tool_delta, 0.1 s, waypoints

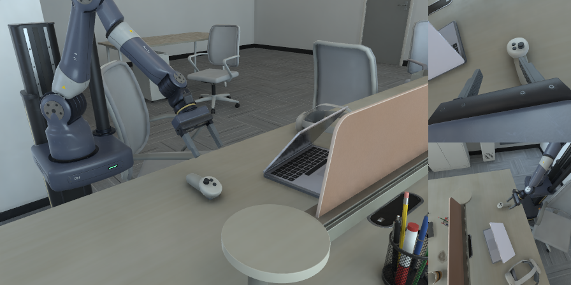R -34 407 907, 45 74 -50, -78 6 -62, 76. Camera 1268, -1 39 92, 100 4 0

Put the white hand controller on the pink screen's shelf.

R472536502494501496500
